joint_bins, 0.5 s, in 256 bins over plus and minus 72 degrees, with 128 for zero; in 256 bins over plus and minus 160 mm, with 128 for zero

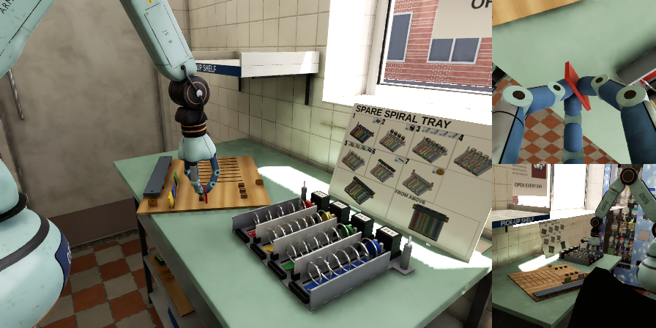R joints -4 28 122 -1 21 75, 422 26 109, 7 0 -100, 33 -94 2, 2, tips 0 -8 145, 11 6 146, -6 2 144. Torso joints 313. Base. Camera 117 -648 451, 51 78 -35, 83 -55 0

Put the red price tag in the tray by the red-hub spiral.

149 139 115 137 126 87 0 128 128 128 128 128 128 128 128 128 128 128 128 128
